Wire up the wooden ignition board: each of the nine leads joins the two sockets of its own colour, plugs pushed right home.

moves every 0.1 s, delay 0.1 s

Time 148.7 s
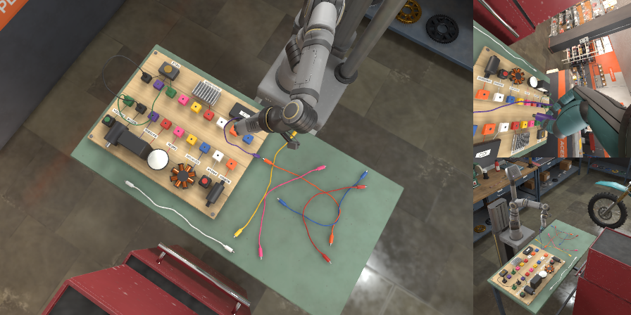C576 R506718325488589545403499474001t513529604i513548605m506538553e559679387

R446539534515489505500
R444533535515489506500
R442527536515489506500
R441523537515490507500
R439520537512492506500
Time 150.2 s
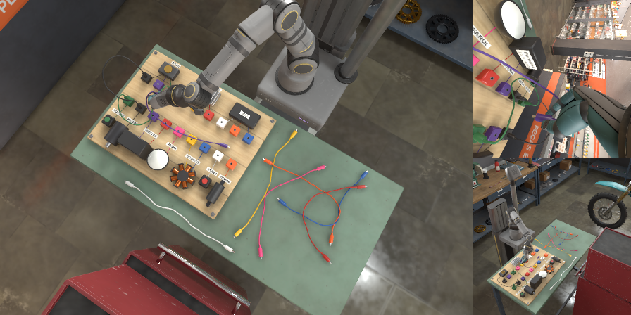C576 R435749360467569565411501455002t511528604i513547605m506538553e532685391

R479556487
R491554493
R497547496
R499534498
R500522499
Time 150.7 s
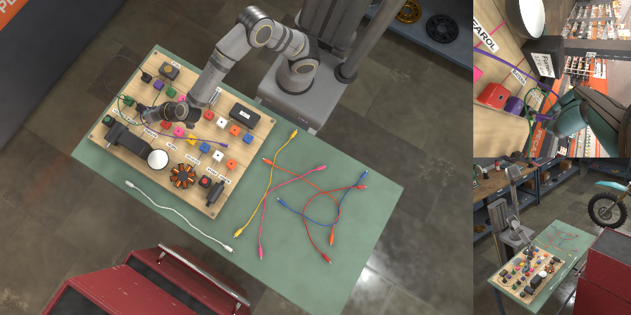C576 R428769357467568565411500455002t511528604i513547605m506538553e516696387

R500513499
R500508500
hold
R500502500
hold
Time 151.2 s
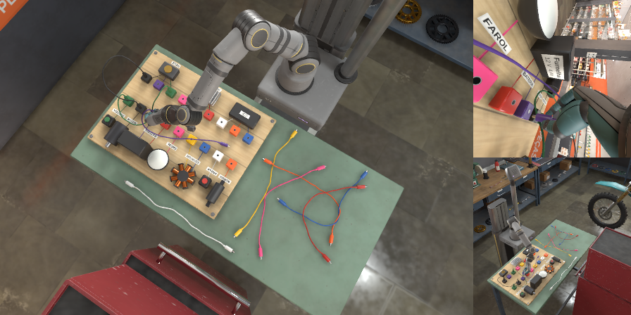C576 R428775357467568565411500454002t511528604i513547605m506538553e514699386

hold
hold
hold
hold
hold
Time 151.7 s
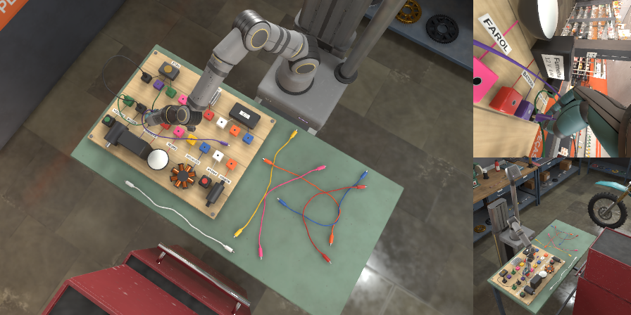C576 R428775357467569565411500454002t511528604i513547605m506538553e514699386

hold
hold
R500502500495500506500
R501505500490500510500
R501507500490499510500
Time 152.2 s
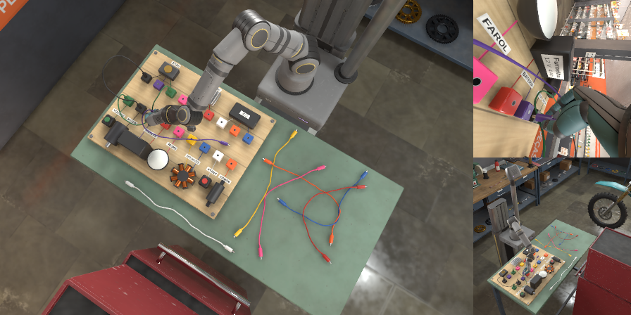C576 R428775357465569564411497455002t511528604i513547605m506538553e514699386

R501507500
R500505500
R499504501
R497502501
R494501502
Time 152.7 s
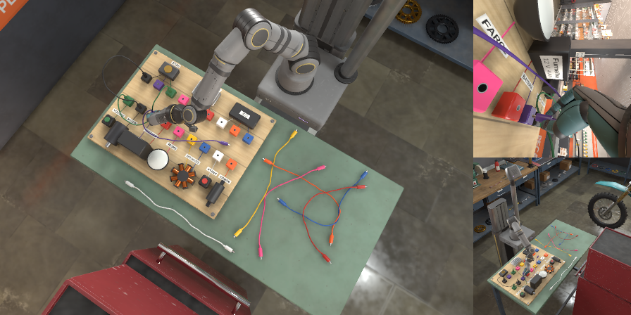C576 R428777356459571558412487454002t511528604i513547605m506538553e514698387

R493500502
R493500503
R495500502
hold
hold
